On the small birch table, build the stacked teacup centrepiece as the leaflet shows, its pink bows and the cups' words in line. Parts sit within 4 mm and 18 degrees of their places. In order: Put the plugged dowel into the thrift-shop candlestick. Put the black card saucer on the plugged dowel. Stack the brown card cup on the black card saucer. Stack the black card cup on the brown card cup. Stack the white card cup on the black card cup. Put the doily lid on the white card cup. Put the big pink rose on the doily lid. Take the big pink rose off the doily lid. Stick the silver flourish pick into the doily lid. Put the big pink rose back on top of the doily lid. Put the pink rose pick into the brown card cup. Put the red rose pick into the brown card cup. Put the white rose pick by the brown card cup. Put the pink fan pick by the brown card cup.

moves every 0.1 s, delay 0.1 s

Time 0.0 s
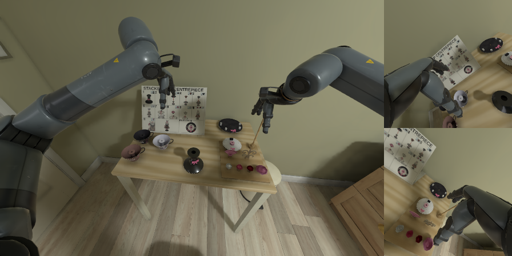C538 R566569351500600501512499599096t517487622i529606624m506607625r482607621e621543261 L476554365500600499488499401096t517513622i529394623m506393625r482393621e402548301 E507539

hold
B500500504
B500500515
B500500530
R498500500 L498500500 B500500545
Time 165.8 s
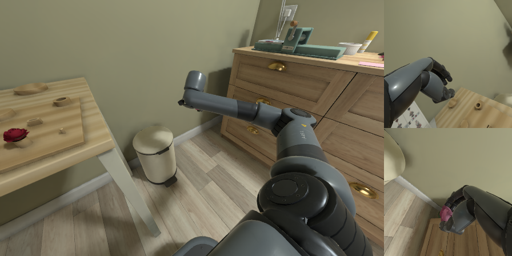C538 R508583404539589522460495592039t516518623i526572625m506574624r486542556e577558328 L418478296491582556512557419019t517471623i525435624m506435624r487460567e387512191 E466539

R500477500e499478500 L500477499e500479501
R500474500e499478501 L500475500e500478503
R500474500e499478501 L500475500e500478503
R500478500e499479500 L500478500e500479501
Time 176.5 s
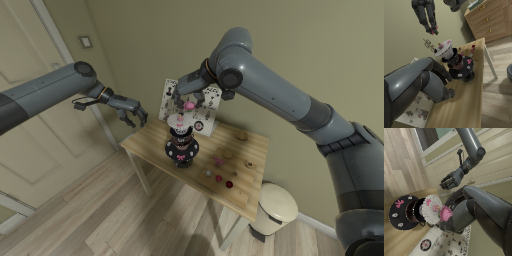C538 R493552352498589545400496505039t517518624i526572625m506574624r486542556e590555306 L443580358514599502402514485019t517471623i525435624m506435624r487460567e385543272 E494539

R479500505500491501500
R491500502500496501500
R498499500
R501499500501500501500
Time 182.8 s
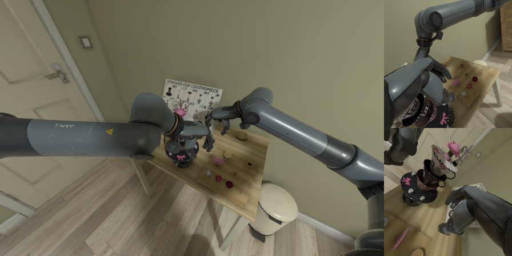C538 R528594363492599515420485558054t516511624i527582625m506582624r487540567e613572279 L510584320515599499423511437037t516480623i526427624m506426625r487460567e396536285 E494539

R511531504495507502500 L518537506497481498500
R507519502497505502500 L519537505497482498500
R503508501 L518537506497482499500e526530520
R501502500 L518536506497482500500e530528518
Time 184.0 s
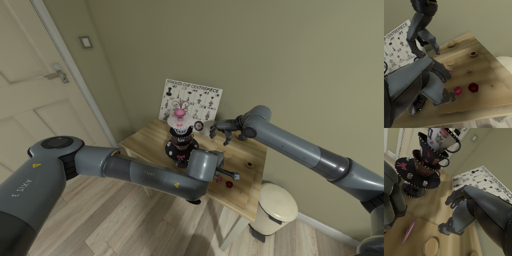C538 R533606364490599510427486566054t516511624i527582625m506582624r487540567e614575276 L528617325518598499470505405037t516480623i526427624m506426625r487460567e420561299 E494539

L500501500
L501505500
L502510500
L504516500
L505521500500499500500
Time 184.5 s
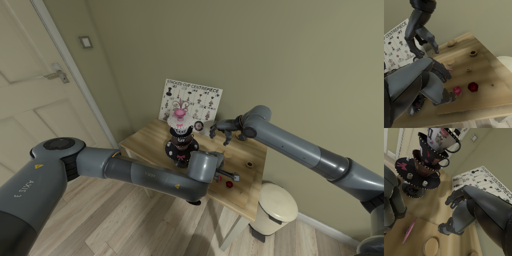C538 R533606364490599510427486566054t516511624i527582625m506582624r487540567e614575276 L528620325518598499470505405037t516480623i526427624m506426625r487460567e421564299 E494539

L503520500
L502516500e505506500
L502511499
L501506500
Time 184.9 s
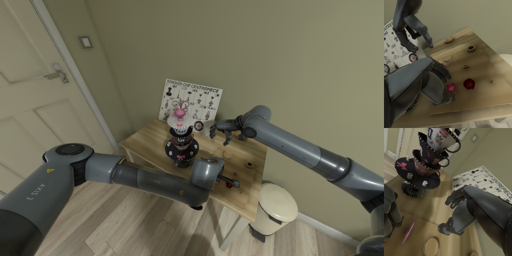C538 R533606364490599510427486566054t516511624i527582625m506582624r487540567e614575276 L530628325518598499471505404037t516480623i526427624m506426625r487460567e423568299 E494539

L500503499
hold
hold
Lt500497500i500501500m500503500
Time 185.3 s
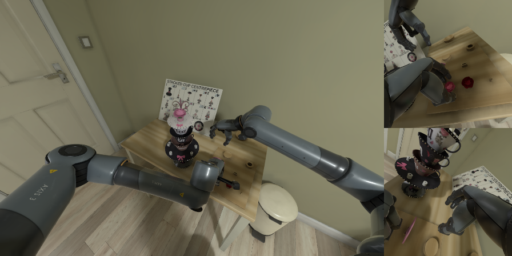C538 R533606364490599510427486566054t516511624i527582625m506582624r487540567e614575276 L530629325518598499471505404037t516480623i526427624m506426625r487460567e423568299 E494539

Lt500495500i500503500m500505500
Lm500505500
Lt500496500i500503500m500505500
Lt500497500i500503500m500505500
Lt500497500i500503500m500505500
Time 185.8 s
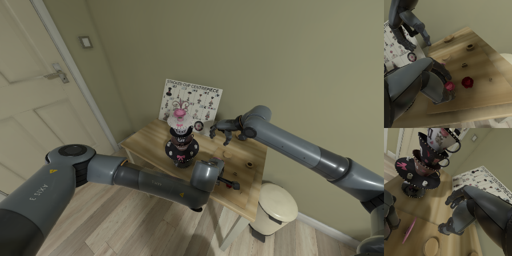C538 R533606364490599510427486566054t516511624i527582625m506582624r487540567e614575276 L530629325518598499471505404027t516474623i526430624m506433625r487460567e423568299 E494539

Lt500497500i500503500m500505500
Lt500502501i500503501m500500499
Lt500502500i500503500m500499499
Li500504500
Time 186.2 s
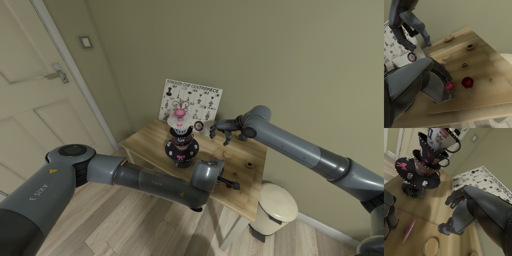C538 R533606364490599510427486566054t516511624i527582625m506582624r487540567e614575276 L530629325518598500471505404024t516474624i525434625m506435624r487460567e423568299 E494539

Li499505500
hold
L500500500t501497500i500500499
Lt501494499i500500499m500501500r500500498
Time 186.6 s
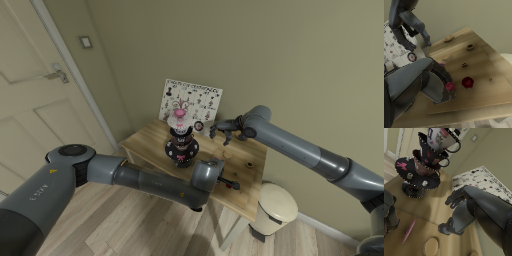C538 R533606364490599510427486566054t516511624i527582625m506582624r487540567e614575276 L530629325518598500471505404024t516476623i525437625m506434624r487460567e423568299 E494539

Lt501495499r500500497
Li500502500
Lt500497500m500501500r500500497
Li500504499m500502499
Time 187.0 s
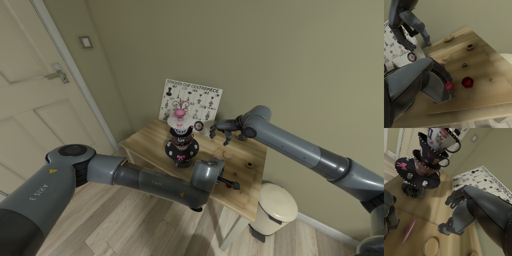C538 R533606364490599510427486566054t516511624i527582625m506582624r487540567e614575276 L530629325518598499471505404022t517473623i525436625m506434624r487460564e423568299 E494539

Lt500496499r500499498
L500499500t500495499r500499498
L500494500t500494499m500502500r500499498
L499488499r500499498
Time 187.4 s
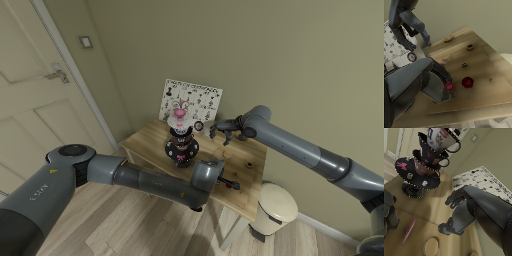C538 R533606364490599510427486566054t516511624i527582625m506582624r487540567e614575276 L530629325518598499471505404021t516473623i525437624m506435624r487459561e423568299 E494539

L494481497500497500500i500504499r500499498
L488475494500494500500m500503499
L479473489500489500500t501494499e485490497
L470473485500484500500t501493498r500500499e483488496
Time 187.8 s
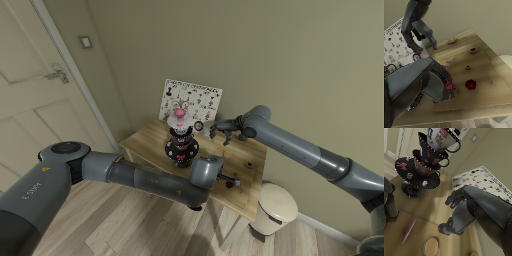C538 R533606364490599509427486566054t516511624i527582625m506582624r487540567e614575276 L526620323518598501477505403021t516473624i525437624m506435624r487458559e419564298 E494539

L464476485500482500500m500503499
L462480489500482501500r500500498
L460485496500482501500
L458490502499481500500r500499499e478494488
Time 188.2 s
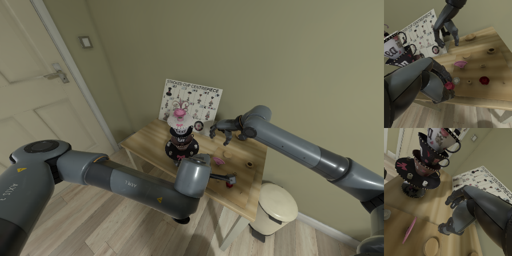C538 R533606364490599510427486566054t516511624i527582625m506582624r487540567e614575276 L511609318518598506503506400020t516473623i525437624m506436624r487458557e410562295 E494539

L456496507499481500500
L454499512500482501500
L455499515500482501500
L458497518500481501500e481493486
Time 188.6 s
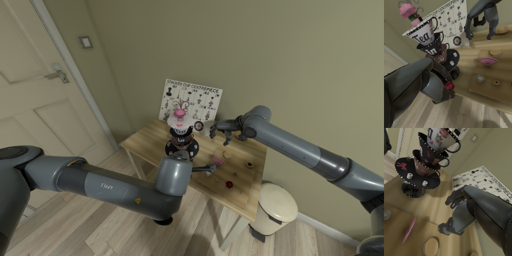C538 R533606364490599510427486566054t516511624i527582625m506582624r487540567e614575276 L491608322516598510531505405020t516473623i525437624m506436624r486457557e398560287 E494539

L466493522500481500500
L474487527500482500500
L482484531499483501500
L489481533500484501500
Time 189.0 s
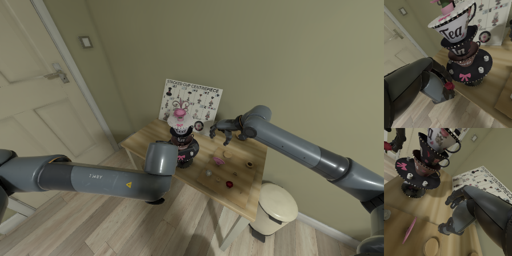C538 R533606364490599510427486566054t516511624i527582625m506582624r487540567e614575277 L477603333513598514556505417020t516473623i525437624m506436624r486457557e396557286 E494539

L494484525500488500500
L497490516500492500500
L498495507
hold
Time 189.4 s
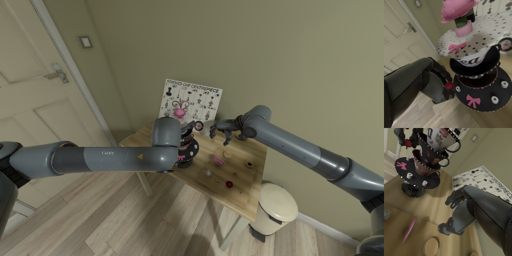C538 R533606364490599510427486566054t516511624i527582625m506582624r487540567e614575276 L475598342510598515569504427020t516473623i525437624m506436624r486457557e400556289 E494539

hold
hold
L502502502
L504505504499500500500e507498505
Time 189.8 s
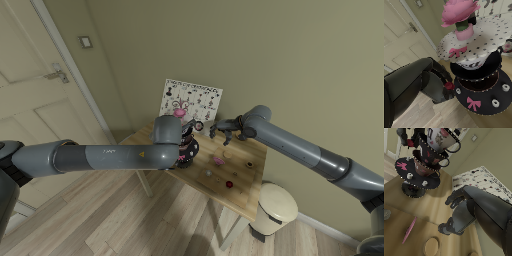C538 R533606364490599510427486566054t516511624i527582625m506582624r487540567e614575277 L475598343510598516569505427020t516473623i525437624m506436624r486457557e400556289 E494539

L506508506497500500500
L506510506497500500500
L503509503
L501506500
